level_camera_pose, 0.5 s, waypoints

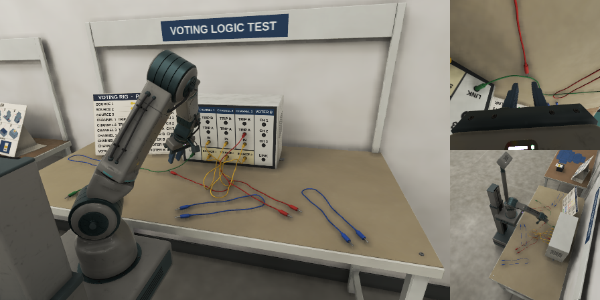R -227 471 1052, -38 86 33, -67 0 -74, 27. Base. Camera 544, -2 39 92, 100 4 0
R443618513462586533433500426027 B500500500

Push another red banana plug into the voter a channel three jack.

R441625513461586532435500424000
